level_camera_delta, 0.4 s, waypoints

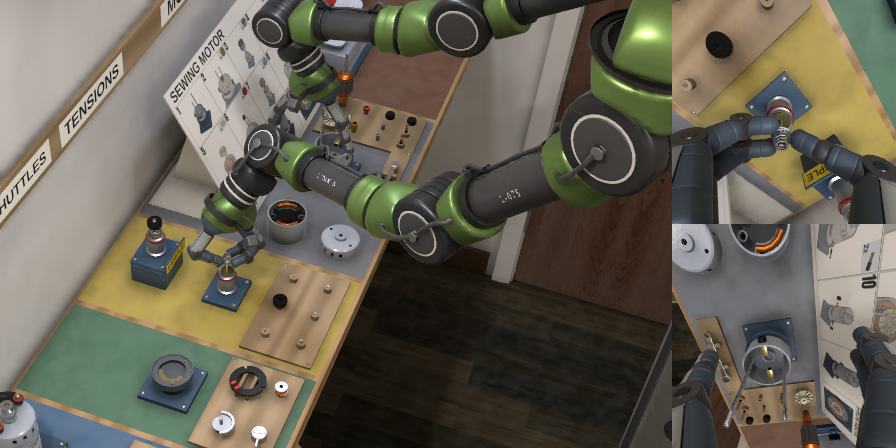R 44 1313 1567, 0 100 0, -92 0 39, 126, tips 0 -75 146, 12 74 147, -12 74 147. L -91 1366 1284, -5 100 -3, -90 -6 -44, 9, tips 0 13 129, 12 -13 130, -12 -13 130. Camera 1441, 5 70 71, 100 -7 0

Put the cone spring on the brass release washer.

R500500500 L500512500500500500491t500498499i500501500m500502499
